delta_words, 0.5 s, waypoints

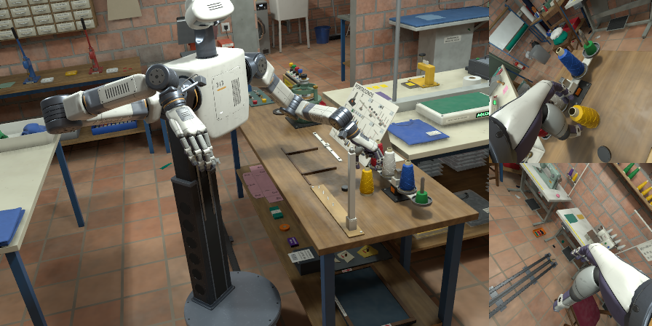R -170 500 1084, 0 100 0, 59 0 -81, 96, tips 15 -12 123, 21 106 124, 4 106 125, -13 107 122, -28 104 102. L 403 854 1621, 0 100 0, -96 0 30, 55, tips 15 -12 125, 23 -81 125, 7 -82 125, -10 -40 66, -21 -39 60. Base. Camera 976, -4 44 90, 100 10 0

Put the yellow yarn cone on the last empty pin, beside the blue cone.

R right 0t500500500 L down 29 tipaway 0t500500500i500500500m500500501r500500500l499499499 B501499500
